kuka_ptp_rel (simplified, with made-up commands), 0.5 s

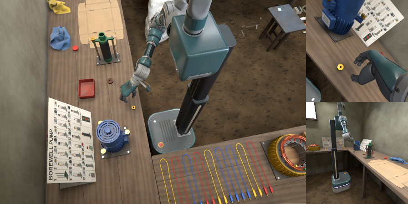R joints -3 43 -54 119 -7 -56 53, 319 -73 875, -1 0 -100, 96 30 -1, 36, tips 14 22 125, 24 72 126, 6 72 125, -10 40 65, -22 39 59. Torso joints 896. Base. Camera 344 518 2036, -13 -41 -90, -97 23 3

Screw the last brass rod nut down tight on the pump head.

PTP_REL {A1 0.55, A2 -1.52, A3 -2.36, A4 -2.20, A5 -0.57, A6 2.44, A7 -2.81}
GRIP(35.6)
